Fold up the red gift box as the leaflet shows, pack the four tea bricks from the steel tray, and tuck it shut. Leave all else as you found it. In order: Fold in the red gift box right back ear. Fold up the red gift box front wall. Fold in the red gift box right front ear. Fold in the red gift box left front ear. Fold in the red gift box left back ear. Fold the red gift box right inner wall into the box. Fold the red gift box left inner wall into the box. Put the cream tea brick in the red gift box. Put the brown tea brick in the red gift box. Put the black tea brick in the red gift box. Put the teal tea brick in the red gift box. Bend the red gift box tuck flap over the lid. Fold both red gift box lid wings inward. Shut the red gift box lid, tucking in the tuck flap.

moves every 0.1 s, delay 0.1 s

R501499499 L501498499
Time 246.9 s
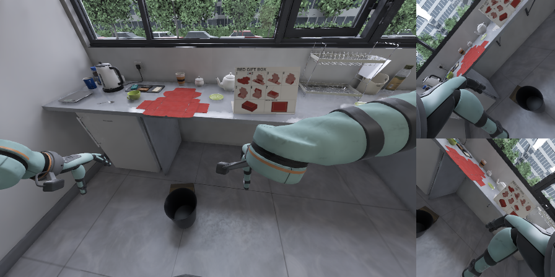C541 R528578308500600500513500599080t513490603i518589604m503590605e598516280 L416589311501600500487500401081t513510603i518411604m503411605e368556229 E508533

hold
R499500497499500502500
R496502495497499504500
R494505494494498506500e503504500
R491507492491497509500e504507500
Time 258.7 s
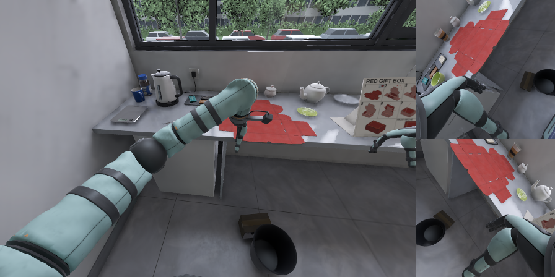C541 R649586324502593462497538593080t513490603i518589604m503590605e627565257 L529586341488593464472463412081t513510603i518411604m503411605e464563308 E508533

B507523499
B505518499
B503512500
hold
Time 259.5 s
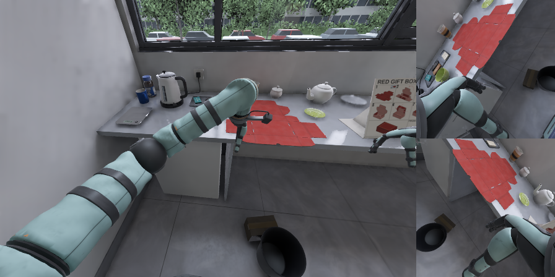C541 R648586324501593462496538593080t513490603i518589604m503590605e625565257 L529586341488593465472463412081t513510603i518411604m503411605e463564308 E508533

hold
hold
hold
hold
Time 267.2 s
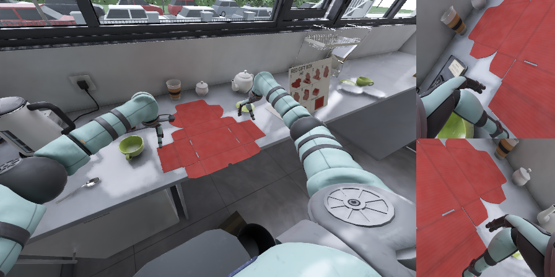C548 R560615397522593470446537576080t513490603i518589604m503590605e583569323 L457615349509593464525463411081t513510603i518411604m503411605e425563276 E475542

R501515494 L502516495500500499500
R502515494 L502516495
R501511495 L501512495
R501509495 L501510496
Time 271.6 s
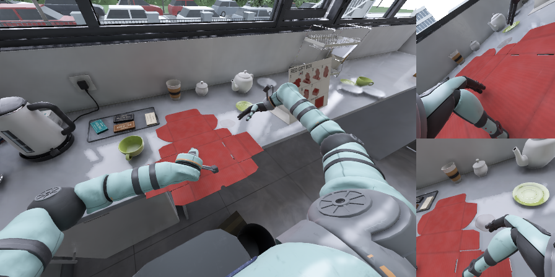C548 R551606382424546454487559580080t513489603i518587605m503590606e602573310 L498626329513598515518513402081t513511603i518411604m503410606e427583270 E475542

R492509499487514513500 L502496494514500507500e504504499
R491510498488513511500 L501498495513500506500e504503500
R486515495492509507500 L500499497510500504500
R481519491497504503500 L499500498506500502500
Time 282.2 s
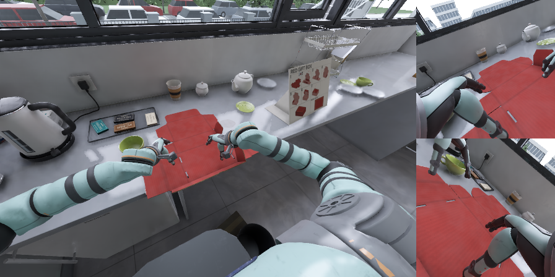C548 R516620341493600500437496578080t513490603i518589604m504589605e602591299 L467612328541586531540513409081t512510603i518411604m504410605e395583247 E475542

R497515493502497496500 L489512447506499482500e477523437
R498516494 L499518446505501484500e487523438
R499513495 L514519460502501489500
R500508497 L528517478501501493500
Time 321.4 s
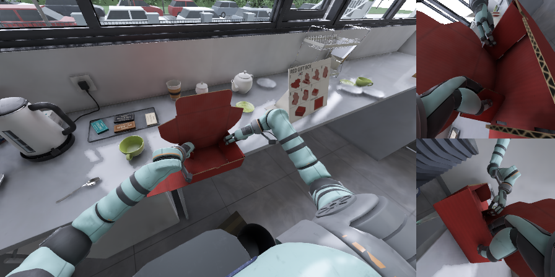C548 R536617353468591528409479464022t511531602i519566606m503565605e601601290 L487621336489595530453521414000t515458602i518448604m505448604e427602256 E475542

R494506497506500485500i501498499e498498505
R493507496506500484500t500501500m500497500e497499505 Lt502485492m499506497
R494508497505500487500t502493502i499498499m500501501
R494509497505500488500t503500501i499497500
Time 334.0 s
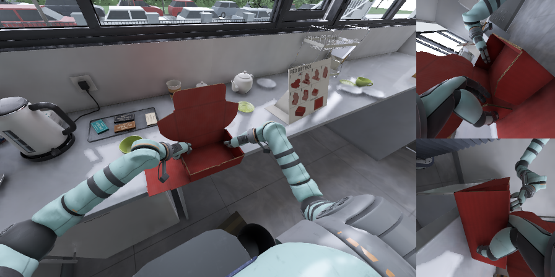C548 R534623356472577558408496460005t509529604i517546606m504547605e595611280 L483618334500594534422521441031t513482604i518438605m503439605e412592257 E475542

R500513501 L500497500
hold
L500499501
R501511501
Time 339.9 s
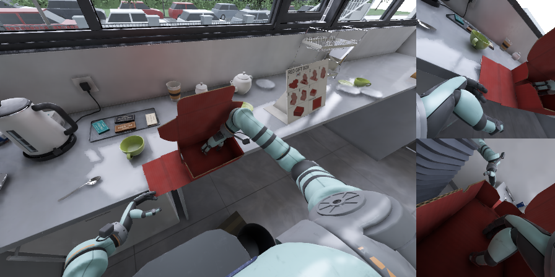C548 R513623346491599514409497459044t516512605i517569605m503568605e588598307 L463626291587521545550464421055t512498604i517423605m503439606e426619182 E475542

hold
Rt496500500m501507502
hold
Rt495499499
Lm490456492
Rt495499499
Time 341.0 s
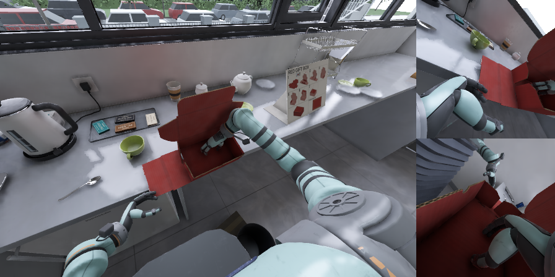C548 R513623346490599514409496459048t510510604i517569605m504572606e588598307 L463626291587521545550464421055t512498604i517423605m503438606e426619182 E475542

Rt500500501m500499502
hold
Rt501500501m499498502
Rt502500500m499500501
Rt503505499i500497500m499498499
Rt503510499i500494500m499496499 Lm491457492
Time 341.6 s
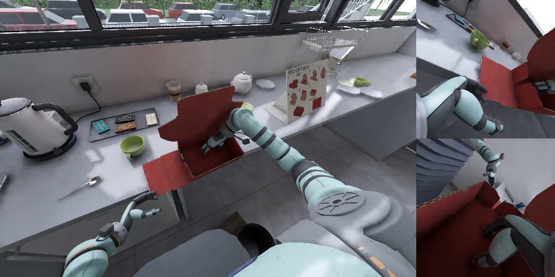C548 R513623346490599514409497459047t510510605i517568605m504572606e588598307 L463626291587521545549464421055t512498604i517423605m504438606e426619182 E475542

Rt503513498i500492499m500495499
Rt503512499
Rt503509499i500498500m500493500 Lm491456493
Rt502502500i500502500m499494500
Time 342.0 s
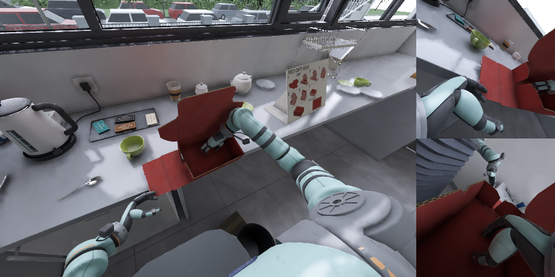C548 R513623346491599514409497459037t512517604i517561604m504572604e588598307 L463626291587521545550464421055t512498604i517423605m504439606e426619182 E475542

Rt501499501i500504501
Rt501497501i500504501m499495501
Rt501496501m499496501
Ri500502500
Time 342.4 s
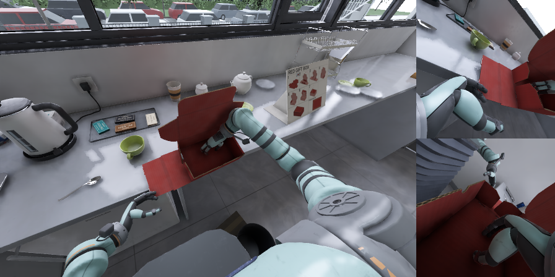C548 R513623346491599514409497459039t512517604i517566606m504571604e588598307 L463626291587521545549464421055t512498604i517423605m504439606e426619182 E475542

Rt501495501i500502500
hold
hold
hold
Rm500498501
Rt501494501
hold
Ri500501500
Rt501494500
hold
hold
Lm492456493
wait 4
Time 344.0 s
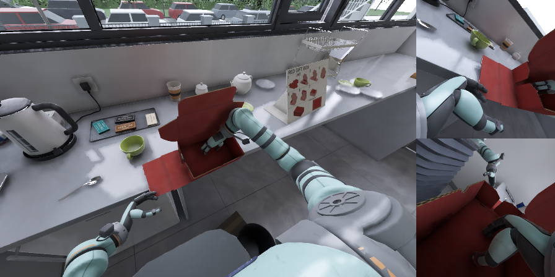C548 R513623346491599514409497459042t512515604i517568606m504570605e588598307 L463626291587521545549464421055t512498604i517423605m504438607e426619182 E475542

hold
Lm491455493
hold
hold
Lm491456492
hold
Lm491457492
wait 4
Lm490457492
hold
hold
hold
R500512507 L501501500494503498500t500498500i500502500m490456491
R500515507 L506495492492504497500t500504500i500496500m490454491
R500514506 L509500487493503498500t500505500i500495500m489457488
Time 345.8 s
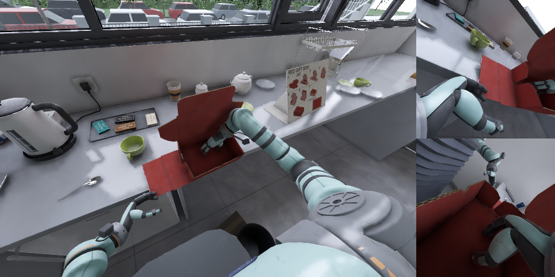C548 R513625346491599514409497459041t513516604i517568606m504570605e588599306 L465624289588521543548460422060t512498604i517424605m504427606e426619180 E475542

R500513504 L510509484m489465488
R500512503 L507519488
R500512502 L503526494496501498500m480484492
R500514503 L500529500m472487494
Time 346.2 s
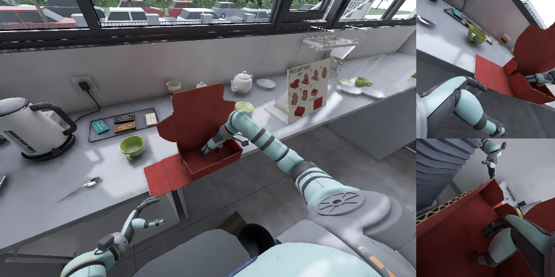C548 R513627346491599513409498459040t513516603i517568605m504569606e588599305 L469626282589522541547461421080t512503604i517419605m518401600e429617173 E475542

R500515504 L500522506m491510503
L501512504m506521508
L501504503m509522508
Lm507517505
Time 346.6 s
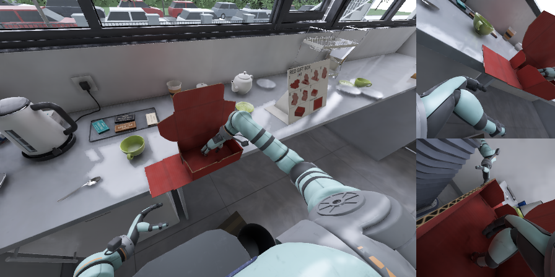C548 R514627346492599513409498460041t513514603i517567605m504569606e589599305 L470634282589521540545456422079t512503604i517418605m498405602e429617174 E475542

Lm503510502
hold
hold
L500500504
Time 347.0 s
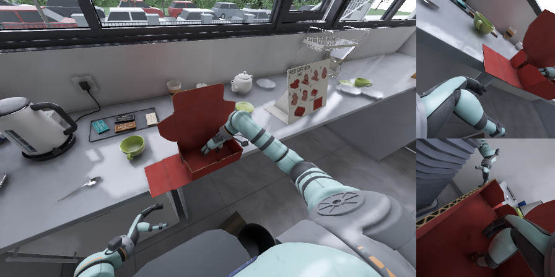C548 R513627346492599513409498460041t513514603i517567605m504569606e589599305 L470634282589521540545456422072t512503604i517418605m503418605e429617174 E475542

hold
L500501504
hold
L500500503
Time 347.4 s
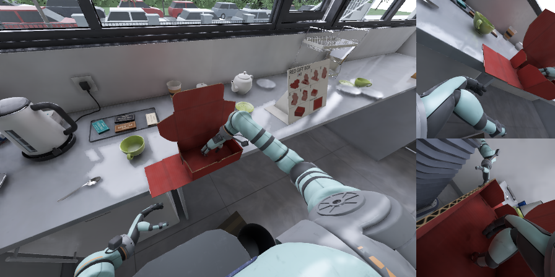C548 R513627346492599513409498460041t513514603i517567605m504569606e589599305 L470635282589521540545456422072t512503604i517418605m503418605e429617175 E475542

hold
L498499508
L494496517500499501500
L491494522
L491493523501499501500
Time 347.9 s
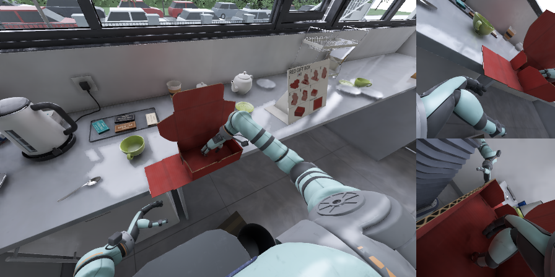C548 R513627346492599513409498460041t513514603i517567605m504569606e589599305 L468633287589522540546457422072t512503604i517418605m503418605e428619180 E475542

L493487520
L497476513
L501469509502502504500
L504467509506506511500
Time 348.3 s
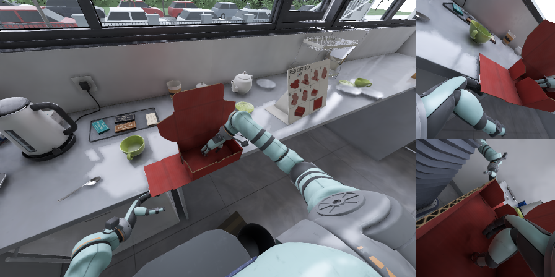C548 R513627346492599513409498460041t513514603i517567605m504569606e589599305 L466625293589523541547458422072t512503604i517418605m503418605e426620186 E475542

L507468511509509516500
L508471512512511518500i501500500
L508476514512512519500
L507482517512512520500
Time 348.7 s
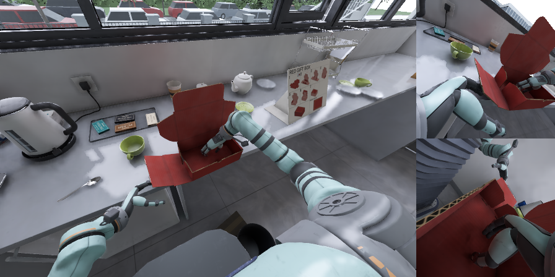C548 R513627346492599513409498460041t513514603i517567605m504569606e589599305 L469613296586539533542483411072t512503604i517419605m503418605e418619198 E475542

L506486519512512520500t500497500i501501500m501502500
L506488520512512520500t501490501i500506501m501504500
L506489520512512520500t501482501i500511501m500507500
L507490520512513519500t500501500i501500500m500501501
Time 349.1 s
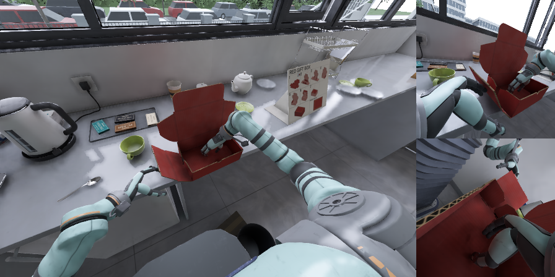C548 R514627346492599513409498460041t513514603i517567605m504569606e589599305 L471607303576559527526511404064t513498605i517423606m504420605e410615212 E475542

L507492521512513519500t500505499i501496499
L506494522512512520500i501492499m500498500
L507495523512512520500i501493499
L507495524512512520500
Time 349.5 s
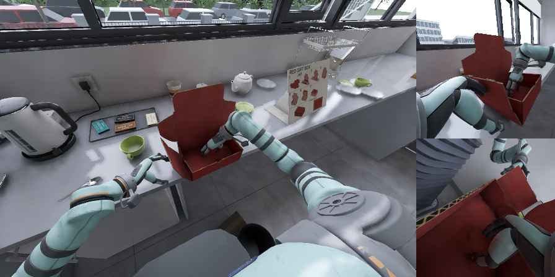C548 R514627346492599513409498460041t513514603i517567605m504569606e589599305 L474604311560575527500534406065t513499604i518422606m503421605e404608226 E475542

L507496524512512520500t500501500i500496499
R502515503 L508497523512512520500i500497499
L509498522512512519500t500497500i500501500m500501500
L509499520512512519500t500492501i500505501m500502500
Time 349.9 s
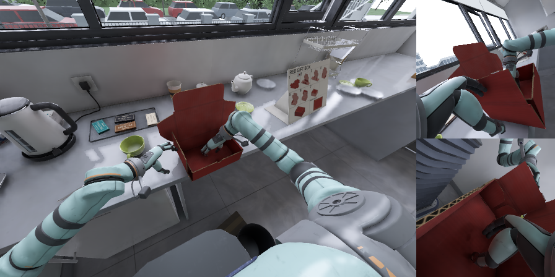C548 R514627345492599513409498460041t513514603i517567605m504569606e589599304 L476603320541585533471547417068t513501604i518419605m503421605e402600239 E475542

L509500519512512520500t500485500i500509501m500504500
L510501519512512520500t499500500i500503500m500502500
L510502517512512520500t500504500
L509505515512512520500i500496500
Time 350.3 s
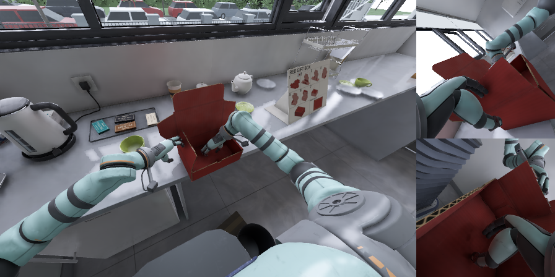C548 R514627345492599513409498460041t513514603i517567605m504569606e589599304 L480603328521587544442548434054t513492605i518428606m503424605e402592249 E475542

L510508514510511519500i500494500
L511510513509511519500
L511514512503509517500t500497500i500501500m500504500
L511520511493506514500
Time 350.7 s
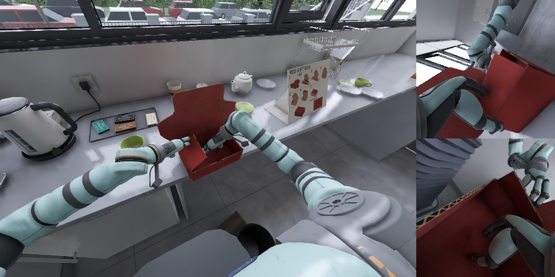C548 R514627345492599513409498460041t513514603i517567605m504569606e589599304 L483607333505583556419536453061t513498605i517425606m503424605e404585257 E475542

L510521510488503512500i501503500m500505500
L507518508487502510500t500497500i501504500m500505500
L503515507488501510500t500497500m500505500
L500513507489500510500t500497500i500504500m500505500
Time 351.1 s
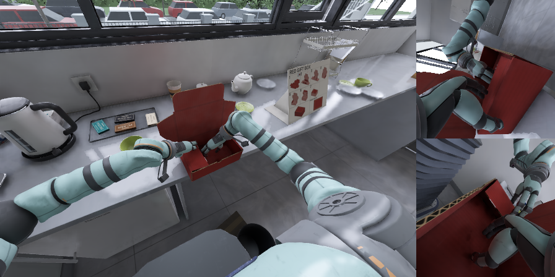C548 R513627345492599513409498460041t513514603i517567605m504569606e589599304 L486615335492591542413514453053t513494605i518428606m504430605e410577267 E475542

L499512506491500509500t500492500i500499500m500505500
L498510504494500507500t500491500i500498500m500505500
L497509502497500506500t500490500m500499500
L497509501497500505500t500499500i500504500m500501500
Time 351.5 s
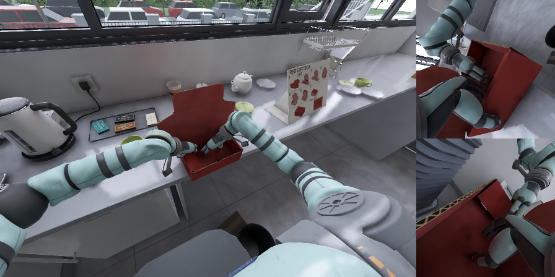C548 R513627345492599513409498460041t513514603i517567605m504569606e589599304 L485620336480593532412497453043t513487605i518428605m504434605e414573271 E475542

L498508501497500504500t500499500i500506500m500502500
L497506501498500504500
L497505500498500503500t500496499i500507500m500505500
L497504500498500502500t500495499i500507500m500505500
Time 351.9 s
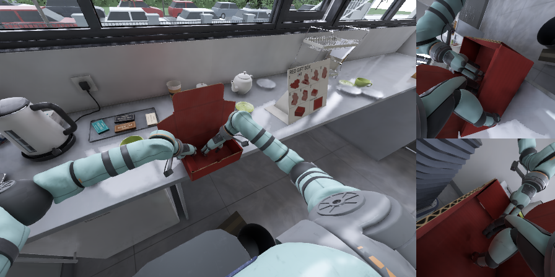C548 R513627345492599513409498460041t513514603i517567605m504569606e589599304 L484622336475592529412490453039t513485605i517432605m503435605e415572272 E475542

L497503501t500495499m500505500
L497501501501499499500t500496499i500506499m500505499
L497500501501499498500t500496499i500505499m500505499
L498500501500500499500i500505499
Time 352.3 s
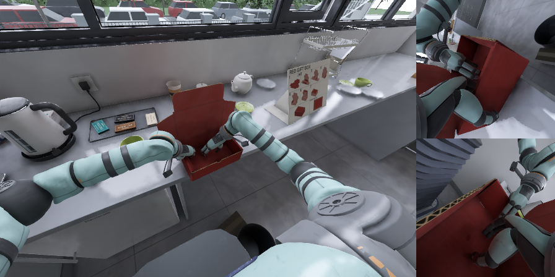C548 R513627345492599513409498460041t513514603i517567605m504569606e589599304 L483623335474592529412491453029t513480604i517437605m503439605e414573271 E475542

hold
hold
hold
hold
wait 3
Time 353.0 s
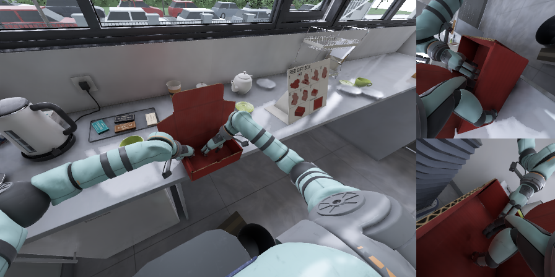C548 R513627345492599513409498460041t513515603i517568605m504569606e589599304 L483623335475592529412491453026t513477603i517438605m503440605e414573271 E475542

hold
hold
R501515503
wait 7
Lt500499500i500505499m500504499
hold
hold
Lt500499500
L499499501500500499500t500498500m500505499
L498499501501500497500t500496499i500506499
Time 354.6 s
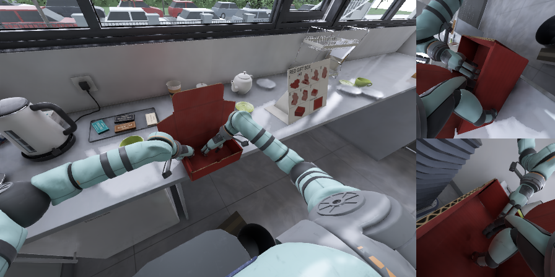C548 R513627345492599513409498460041t513515603i517568605m504569606e588599304 L483623335475592529412491453024t513477603i518439605m503441605e414573271 E475542

L498499501502500496500t500495499i500507499m500506499
L498499501502500496500t500494499i500508499
L497499501502500495500i500508499m501507498
L497499501502500495500t501493499i500509499m501508498
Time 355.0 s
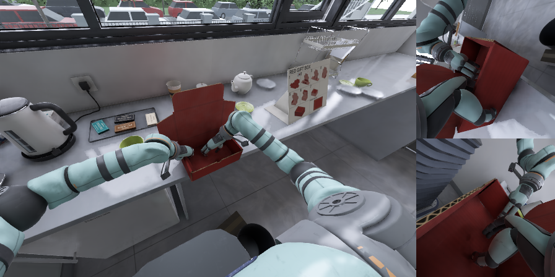C548 R513627345492599513409498460041t513515603i517568605m504569606e588599304 L483623335480593532412497453022t513475603i518440605m503441606e411575268 E475542

L497498501502500495500t501492498i500511498m500509498
L497498500503500496500t501491497m500509497
L497499500503500496500t501490497i499512497m500510497
L497498501502499495500t501490497
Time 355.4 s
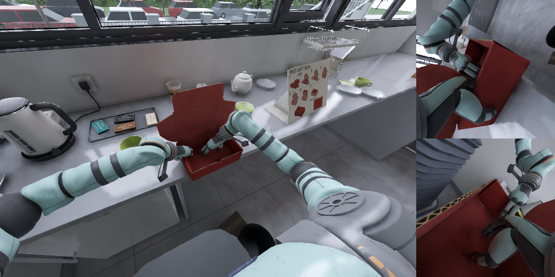C548 R513627345492599513409498460041t513515603i517568605m504569606e588599304 L482623334486593535412505453020t513473603i518440606m503442606e409578265 E475542

L497498500502499496500t501489496i499513496m500510496
L497498500503500497500t501488496m500511496
L497498500504500498500i499514496
L497498500505499499500t502487496
